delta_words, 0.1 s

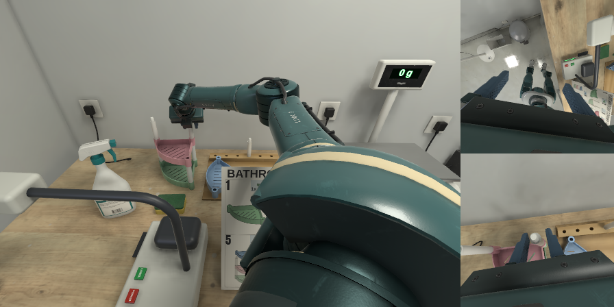R -153 372 734, -6 76 64, 100 1 9, 34. L -374 51 17, 0 100 0, 52 0 85, 110. Base. Head -58 34. Camera 568, 0 57 82, 100 0 0

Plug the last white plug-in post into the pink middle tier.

R right 1 up 21 near 6 L right 0 B500500500 E501500
